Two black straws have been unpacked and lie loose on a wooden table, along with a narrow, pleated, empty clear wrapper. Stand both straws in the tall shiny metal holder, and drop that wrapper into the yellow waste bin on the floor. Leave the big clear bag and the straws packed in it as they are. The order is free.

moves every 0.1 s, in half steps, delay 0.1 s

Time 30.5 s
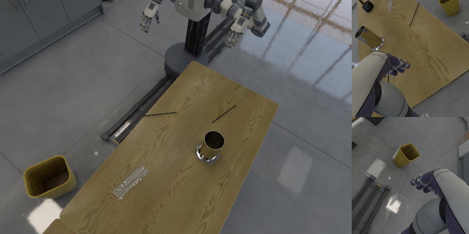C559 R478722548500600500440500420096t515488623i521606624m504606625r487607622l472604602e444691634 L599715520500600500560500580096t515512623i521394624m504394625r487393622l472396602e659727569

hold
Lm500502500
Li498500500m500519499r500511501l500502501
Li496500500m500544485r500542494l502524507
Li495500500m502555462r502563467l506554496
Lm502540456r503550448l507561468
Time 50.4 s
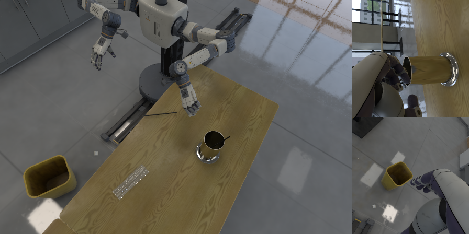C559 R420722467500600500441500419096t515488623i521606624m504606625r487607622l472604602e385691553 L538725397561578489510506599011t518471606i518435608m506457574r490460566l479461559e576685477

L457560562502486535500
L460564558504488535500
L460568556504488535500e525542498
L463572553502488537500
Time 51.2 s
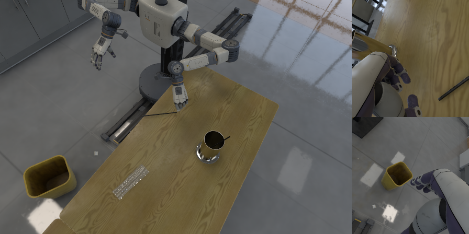C559 R420722467500600500441500419096t515488623i521606624m504606625r487607622l472604602e385691553 L520755421515599499489503599011t518471606i518435608m506457574r490460566l479461559e587701478

L489566520503492521500
L494546513502496514500
L495530507501498508500
hold
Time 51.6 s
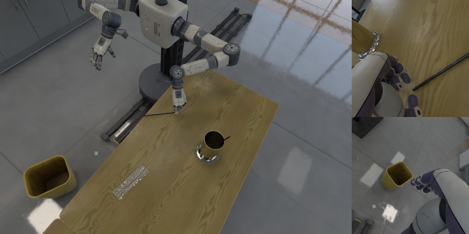C559 R420722467500600500441500419096t515488623i521606624m504606625r487607622l472604602e385691553 L517768425501600500483500599011t518471606i518435608m506457574r490460566l479461559e590708479

hold
hold
hold
L499504494
L498510489500500502500
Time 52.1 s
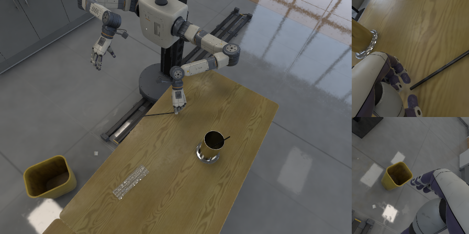C559 R420722467500600500441500419096t515488623i521606624m504606625r487607622l472604602e385691553 L517769425500600500483500599011t518471606i518435608m506457574r490460566l479461559e590708479

L496516485
L495520483
L496520485
L497518491498500500500
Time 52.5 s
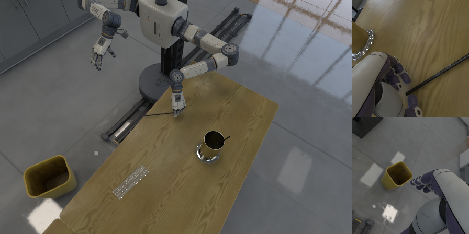C559 R420722467500600500441500419096t515488623i521606624m504606625r487607622l472604602e385691553 L516772421500600500483500599011t518471606i518435608m506457574r490460566l479461559e588707478

L498514498
L500508500
L500504500
hold
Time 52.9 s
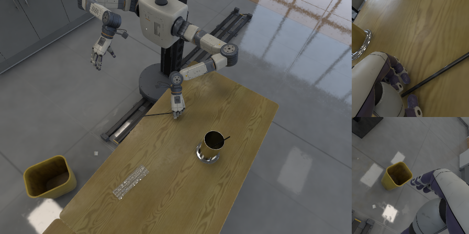C559 R420722467500600500441500419096t515488623i521606624m504606625r487607622l472604602e385691553 L516775421500600500483500599011t518471606i518435608m506457574r490460566l479461559e587707477

hold
Lt500495500i500505500
hold
Li500505500
Lt500498500i501505500
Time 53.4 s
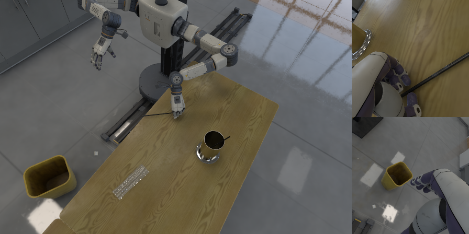C559 R420722467500600500441500419096t515488623i521606624m504606625r487607622l472604602e385691553 L516775421500600499483500599005t518468606i518439608m507457574r490460566l479461559e587707477

Li501505500
Lt500498500i501505500
Lt500497500i500505500
Lt500497500i500504500
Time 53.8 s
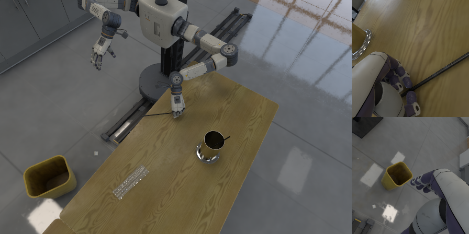C559 R420722467500600500441500419096t515488623i521606624m504606625r487607622l472604602e385691553 L516775421500600500483500599000t518465606i519444608m507457574r490460566l479461559e587707477

Lt500497500i500504500
Lt500501500i500501500
Lt500499498i500502498m500500498r500500499l500500499
L500504500t501497498i501503498m500500497r500500497l501500497
Lt501496498i501504498m500500497
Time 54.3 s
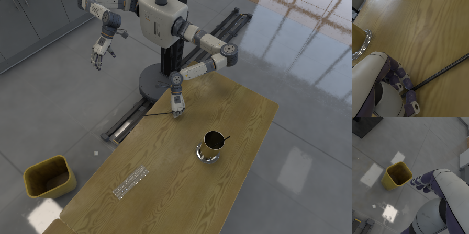C559 R420722467500600500441500419096t515488623i521606624m504606625r487607622l472604602e385691553 L516775421500600500483500599000t517464606i519447608m507457574r490460566l479461559e587707477

Lm500500497r500500497l501499497
Lm500500497r500500497l501500498
Lm500500497l500500498
Lm500500497r500500497l500500498
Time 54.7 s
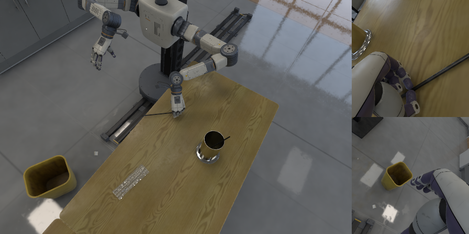C559 R420722467500600500441500419096t515488623i521606624m504606625r487607622l472604602e385691553 L516775421500600499483501599000t518464606i519447607m507456570r490460562l479460556e587707477

hold
Lm500500497r500499498l500499498
hold
hold
L500498500m500499499r500499499l500499499
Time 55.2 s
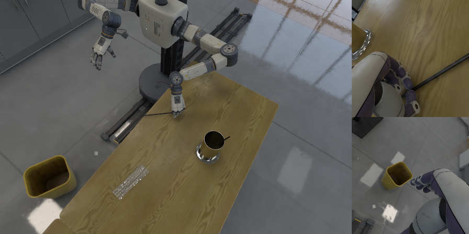C559 R420722467500600500441500419096t515488623i521606624m504606625r487607622l472604602e385691553 L516775421500600499483501599000t518464606i519447607m507456565r490459558l478460553e587707477

L500492500
L500478500498504498500
L498462500497506493500
L496442499494512489500
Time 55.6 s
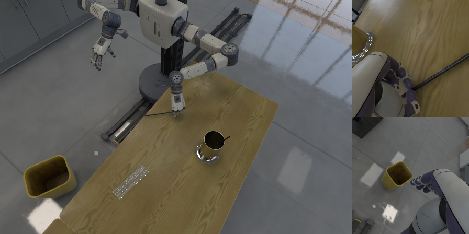C559 R420722467500600500441500419096t515488623i521606624m504606625r487607622l472604602e385691553 L516772421501600499485501599000t518464606i519447608m507455564r490459558l478459552e588707477

L494428497491516482500
L492422497489520480500
L490420496487522478500
L491426494488522476500
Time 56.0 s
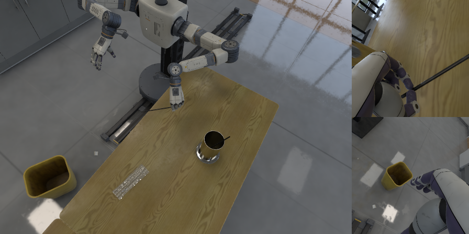C559 R420722467500600500441500419096t515488623i521606624m504606625r487607622l472604602e385691553 L515756420513599491498510600000t518464606i519447608m507455564r490459558l478459552e587701478

L491428492488522476500
L489432492488522476500e488472502
L487432490486522475500
L487434490488522476500
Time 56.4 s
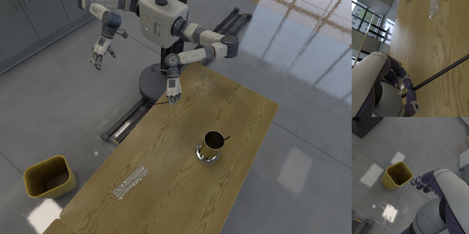C559 R420722467500600500441500419096t515488623i521606624m504606625r487607622l472604602e385691553 L513740418529593478518518597000t518464606i519447608m507455564r490459558l478459552e584694479

L487432490487524478500
L486434488487524478500
L486434486486522475500
L484436485486522475500
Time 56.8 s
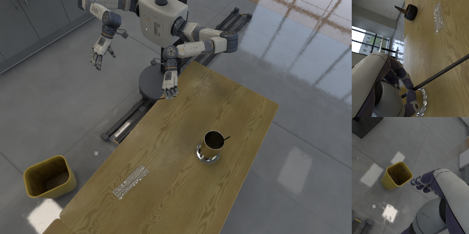C559 R420722467500600500441500419096t515488623i521606624m504606625r487607622l472604602e385691553 L511725415539584463538522590000t518464606i519447608m507455564r490459558l478459552e581687480

L485436483487524478500
L485436481487524478500
L483436481486522475500
L481438479486522475500
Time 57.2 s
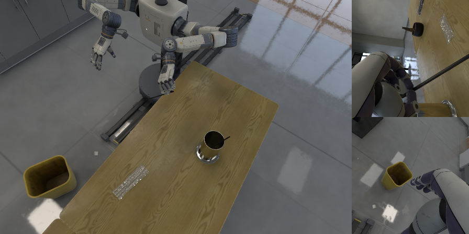C559 R420722467500600500441500419096t515488623i521606624m504606625r487607622l472604602e385691553 L508711410546572448556521580000t518464606i519447608m507455564r490459558l478459552e579681482

L481438479487524478500
L482440477487524478500
L480442474486524477500e488488500
L478444472486524475500e486490498
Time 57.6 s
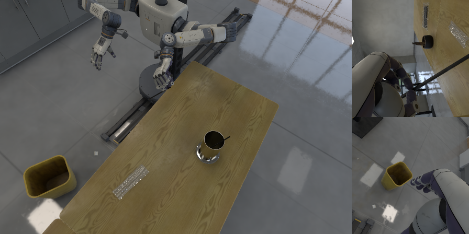C559 R420722467500600500441500419096t515488623i521606624m504606625r487607622l472604602e385691553 L504697405547558434573517567000t518464606i519447608m507455564r490459558l478459552e576676484

L475448467488522476500
L473452465487522478500
L472456463487524478500
L474466463487522480500
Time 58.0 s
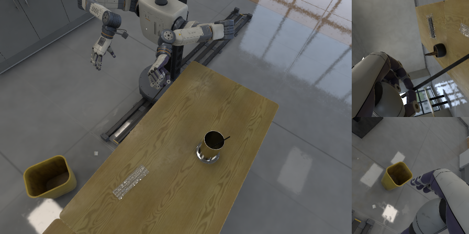C559 R420722467500600500441500419096t515488623i521606624m504606625r487607622l472604602e385691553 L499687398545545423584509554000t518464606i519447608m507455564r490459558l478459552e572673483

L475478467489518482500
L482486475492512487500
L489492482495508493500
L495498491
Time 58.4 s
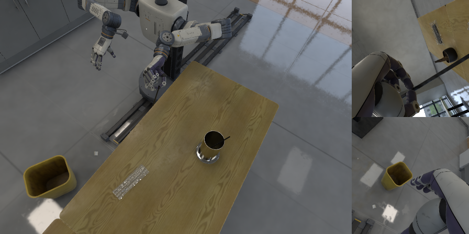C559 R420722467500600500441500419096t515488623i521606624m504606625r487607622l472604602e385690553 L493680391539532414591500542000t518464606i519447608m507455564r490459558l478459552e567671482

hold
L500500500
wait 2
B504500504
B511500512
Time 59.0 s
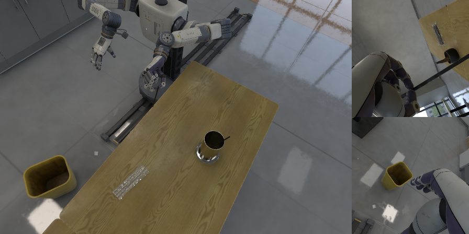C559 R420722467500600500441500419096t515488623i521606624m504606625r487607622l472604602e385691553 L493680390538532413591501541000t518464606i519447608m507455564r490459558l478459552e567671482

B518499520
B526499528
L498502498500500498500 B533499535
L500502498 B540498542
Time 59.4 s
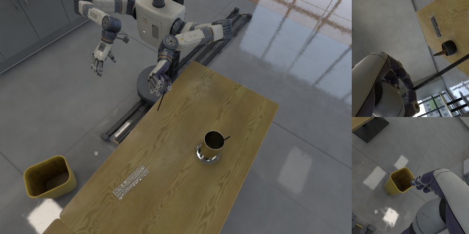C559 R423722455500600500447500415096t515488623i521606624m504606625r487607622l472604602e383691541 L501680383544532416588501547000t518464606i519447608m507455564r490459558l478459552e568671480

B547496548
B553493554
B557491559
B561487563
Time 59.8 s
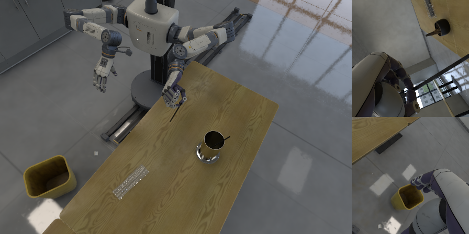C559 R429722432500600500458500409096t515488623i521606624m504606625r487607622l472604602e378690509 L516680371555531423582500558000t518464606i519447608m507455564r490459558l478459552e570671476

B564483566
B565480568
B564476569
B565473570
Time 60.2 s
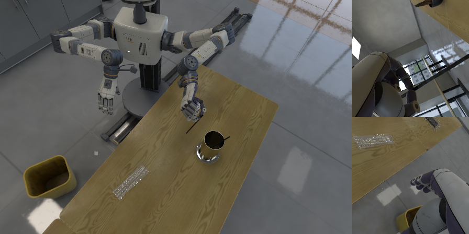C559 R441722397500600500480500402096t515488623i521606624m504606625r487607622l472604602e374690466 L539680357571531437567500575000t518464606i519447608m507455564r490459558l478459552e569671472

B562470569
B558467567
B553466564
Lt500497499i501504497r500499500 B548466560
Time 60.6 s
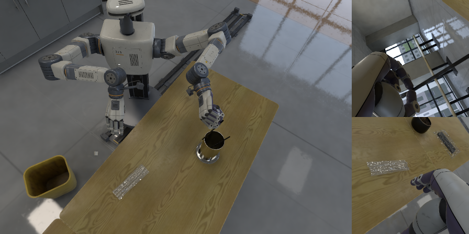C559 R454722372500600500501500400096t515488623i521606624m504606625r487607622l472604602e374690424 L558680353583531453549500587000t518464606i519447608m507455564r490459558l478459552e564671471

B542467555
B535469549
B530472544
B524476537
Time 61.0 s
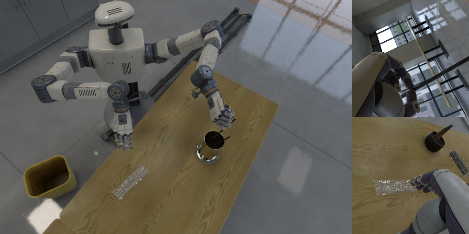C559 R463722357500600500517500401096t515488623i521606624m504606625r487607622l472604602e377690394 L569680355589531467534500594000t518464606i520448607m507455564r490458558l478459552e556671473

B519480530
B513485522
B508490513
B504496506
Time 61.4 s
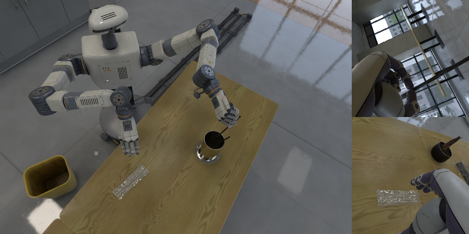C559 R468723351500600500525500403096t515488623i521606624m504606625r487607622l472604602e380690379 L574680359592532475526500596000t518464606i520448607m507455564r490458558l478459552e550671475

hold
hold
hold
hold
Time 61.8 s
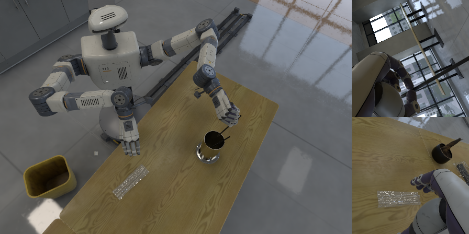C559 R469722351500600500526500403096t515488623i521606624m504606625r487607622l472604602e380691378 L575680359592532476526500597000t518464606i520448607m507455564r490458558l478459552e550671475

hold
hold
hold
L495502495
L489508490
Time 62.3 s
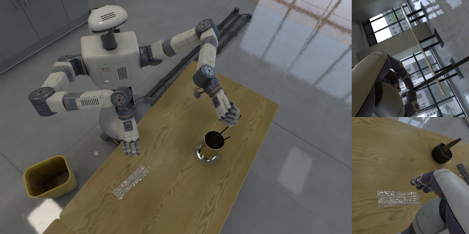C559 R469722351500600500526500403096t515488623i521606624m504606625r487607622l472604602e380691377 L575680359592531476526500597000t518464606i520448607m507455564r490458558l478459552e550671475

L486520486500502500500
L485534483
L485554483498502500500
L486570488
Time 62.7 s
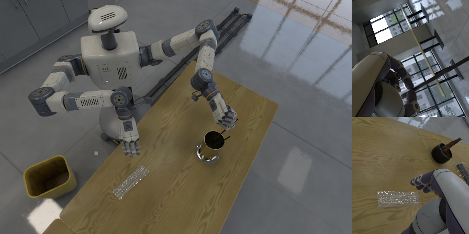C559 R469722351500600500526500403096t515488623i521606624m504606625r487607622l472604602e380691377 L572684356591532475527500596000t518464606i520448607m507455564r490458558l478459552e549671472

L489582492500502500500
L492590497
L494590499
L494588499
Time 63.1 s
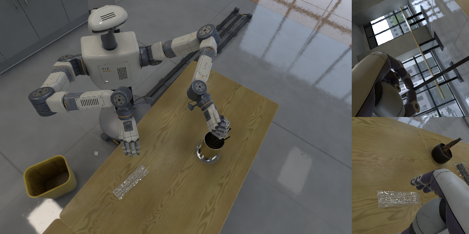C559 R469722351500600500526500403096t515488623i521606624m504606625r487607622l472604602e380691377 L569701354591531474528501596000t518464606i520448607m507455564r490458558l478459552e552675470

L494578499
L494568499e514532486
L496550499e512526490
L498534500
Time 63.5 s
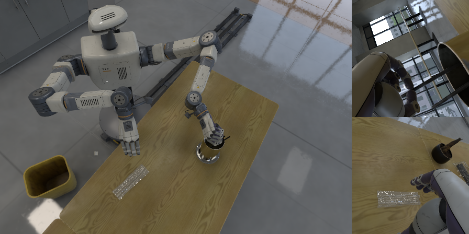C559 R469722351500600500526500403096t515488623i521606624m504606625r487607622l472604602e380691377 L568718354591531474528501596000t518464606i520448607m507455564r490458558l478459552e555682466

L498520500
L498512500
hold
L500502500
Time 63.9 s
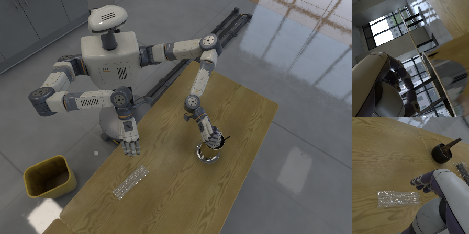C559 R469722351500600500526500403096t515488623i521606624m504606625r487607622l472604602e380691377 L568724354591531474528501596000t518464606i520448607m507455564r490458558l478459552e556684465

hold
hold
L502500500t500498499i500503498
L502500498t500499500i500501500
Lt500501500i500499500
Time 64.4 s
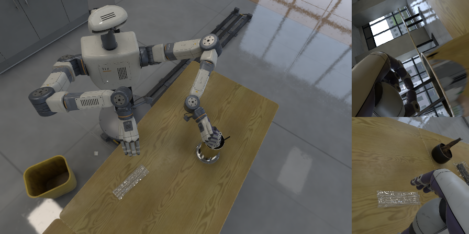C559 R469722351500600500526500403096t515488623i521606624m504606625r487607622l472604602e380691377 L568724354591531473528501596000t518464606i520448607m507455564r490458558l478459552e556684465

Lt500504501i500497500
Lt500506501i500494500
Lt500508502i499488500m500501504r500502503l500500502
Lt499505500i498490500m500501507r500503504l500501503
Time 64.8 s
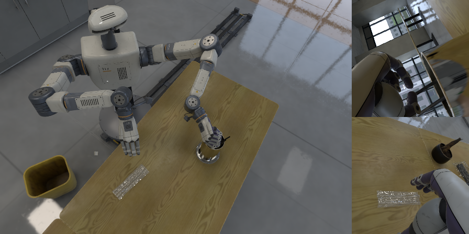C559 R469722351500600500526500403096t515488623i521606624m504606625r487607622l472604602e380691377 L568724354591531474528501596002t518467607i520444607m507455564r490458558l478459552e556684465

Lt499502499m500501507r500501506
Lm500500505l501503504
Lm500500503r500499503l501502503
Lr500500502l501501503
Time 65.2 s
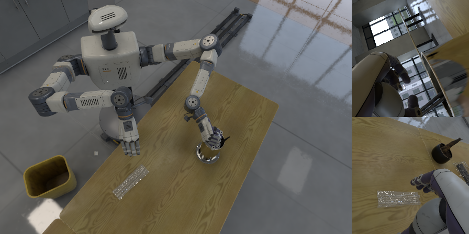C559 R469722351500600500526500403096t515488623i521606624m504606625r487607622l472604602e380691377 L568724354591531474528501596011t517472607i518435608m507457572r490460563l478460555e556684465

L500496500r500500502
L500490502
L498478502m500500501l500500501
L493462503
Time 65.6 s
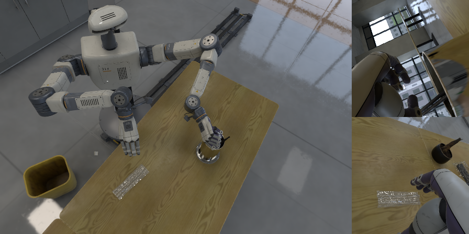C559 R469722351500600500526500403096t515488623i521606624m504606625r487607622l472604602e380691377 L568723354591531474528501596011t517472606i518435608m507457573r490460566l479462558e556684465

L491446503l500499501
L489430502
L487416504
L483406505
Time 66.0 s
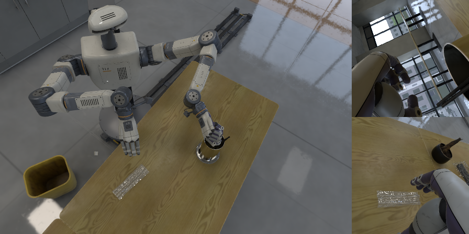C559 R469722351500600500526500403096t515488623i521606624m504606625r487607622l472604602e380691377 L567714354591531474528500596011t517472606i518435608m507457574r490459566l479461559e554679467

L479406505
L477404506
L476412508
L476420508e481474507
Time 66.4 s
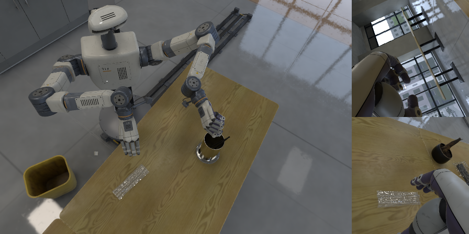C559 R469722351500600500526500403096t515488623i521606624m504606625r487607622l472604602e380691377 L562692356591531473528500596011t517472606i518434608m507457574r490459566l479461559e548670470

L481438505
L489458502
L492474501
hold
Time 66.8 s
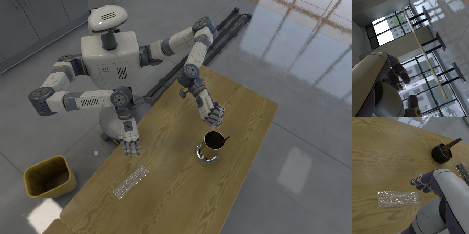C559 R469722351500600500526500403096t515488623i521606624m504606625r487607622l472604602e380690377 L558678357591531473528500596011t517472606i518434608m507457574r490459566l479461559e545666471

L500498502
hold
hold
hold
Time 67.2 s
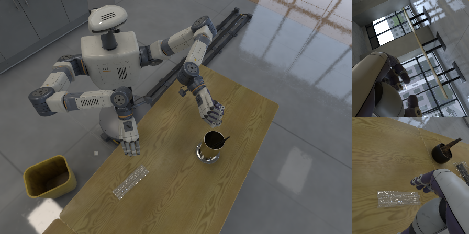C559 R469722351500600500526500403096t515488623i521606624m504606625r487607622l472604602e380691377 L558676357591531474528501596011t517472606i518434608m507457574r490459566l479461559e544665471

hold
Ri499500500m500495500r500499500
Ri497500500m500471496r500482501l500495503
Ri495500500m501447477r501452490l503467506
Rm502448460r502438461l507440489
Ri497500500m502469456r502457449l507443460
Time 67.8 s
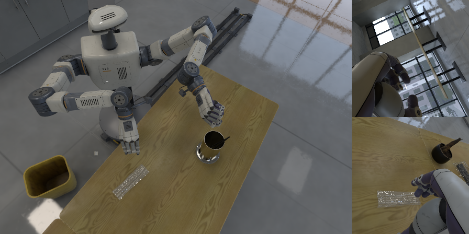C559 R469722351500600500526500403087t515488623i518605624m504574619r488584622l473594607e380691377 L558676357591531474528501596011t517472606i518434608m507457574r490459566l479461559e544665471

Rm501490472r501483462l502471455
Rm500499489r501498481l500496471
Rm500500497l500502489
Rt500504501i500493501r500500495l501500496
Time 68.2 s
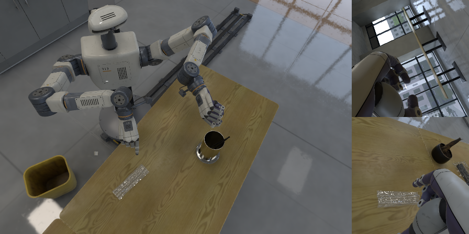C559 R469722351500600500526500403072t515488623i515605624m506544576r490540571l478539564e380690377 L558676357591531474528501596011t517472606i518434608m507457574r490459566l479461559e544665471

R499508494500496500500t500512501i500484501
R496518485500492500500t500513501i500485501
R493532468500486500500t500513500i500494500
R490542452500480500500t500503500i500495500m500500499
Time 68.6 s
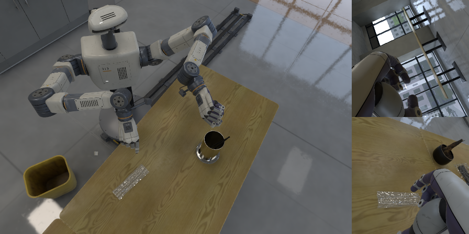C559 R469724350500600500529500404054t515498624i515591625m506544575r490540566l479539560e379692377 L558676357591531474528501596011t517472606i518434608m507457574r490459566l479461559e544665471

R488552439500474500500t500513501i500485500m500500497r500501498l500501498
R485560429500470500500t500506500i500495500m500500499r500501500l500500499
R484566426500470500500t500501500i500503500m500499501r500500501
R485568431500468498500i500508500l501500501
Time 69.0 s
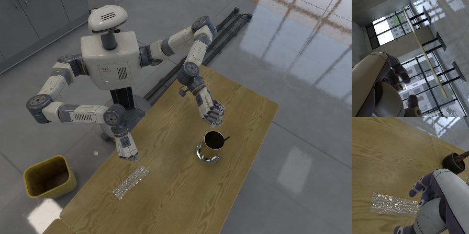C559 R466735337499600500546501411037t515510625i515580625m506544573r490540565l478539559e374701374 L558676357591531473528501596011t517472606i518434608m507457574r490459566l479461559e544665472

R488576439498468498500m500500501
R490580450498470498500
R492580464500474500500
R496570477500480500500
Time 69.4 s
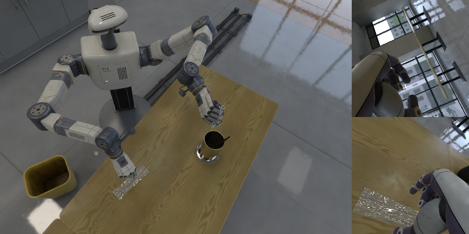C559 R464751324500600500565500424044t515506625i515587625m506544575r490540566l479539560e370713372 L558676357591531473528501596011t517472606i518434608m507457574r490459566l479461559e544665472

R498554488498486500500
R499536494498492500500
R498518498
hold
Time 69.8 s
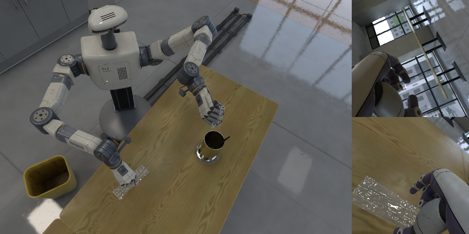C559 R463763320500600500574500432044t515506625i515587625m506544575r490540566l479539560e370720371 L558676357591531474528501596011t517472606i518434608m507457574r490459566l479461559e544665471

hold
hold
R500506500t500504500i500495500
R500516500
R500526500i500495500
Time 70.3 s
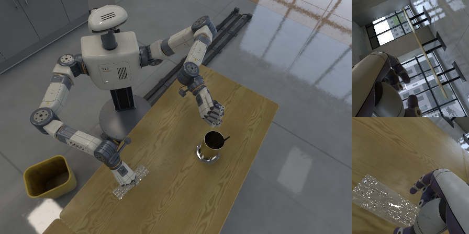C559 R463764320500600500574500432043t515507625i515586625m506544575r490540566l479539560e370721371 L558676357591531474528501596011t517472606i518434608m507457574r490459566l479461559e544665471

R500528500t500503500i500495500
R500522500i500495500
R500514500t500503500i500495500
Rt500503500i500495500
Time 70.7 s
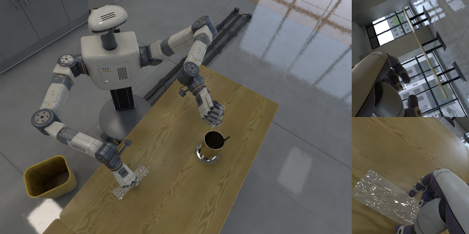C559 R463770320500600500574500432035t515511625i515579625m506544575r490540566l479539560e369723371 L558676357591531474528501596011t517472606i518434608m507457574r490459566l479461559e544665471

R500502500t500504500i500495500
Rt500504500i500495500
Rt500504500i500495500
Rt500505500i500495500
